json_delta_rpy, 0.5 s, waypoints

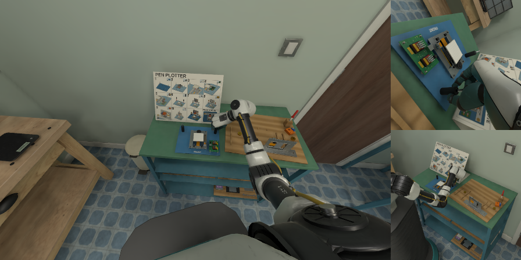R 554 -280 51, 33 -2 -94, 12 99 2, 5, tips 16 32 125, 16 61 127, 7 44 65, -10 42 58, -22 41 53. Base. Head -15 48. Camera 83 -24 655, 62 -17 -76, -26 -97 1

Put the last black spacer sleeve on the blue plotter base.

{"arm": {"position": {"x": -0.1, "y": -0.3, "z": 0.1}, "grip": 0.21, "thumb": {"thumb_x": -1.1, "thumb_y": -9.3, "thumb_z": -0.3}, "index": {"index_x": -1.0, "index_y": 10.2, "index_z": -1.4}, "middle": {"middle_x": 0.0, "middle_y": 0.0, "middle_z": 4.0}, "ring": {"ring_x": 0.0, "ring_y": 0.0, "ring_z": 3.0}, "little": {"little_x": 0.0, "little_y": -2.0, "little_z": 2.5}}, "base": {"forward": 0.1, "left": 0.1, "turn_left": 0.0}}
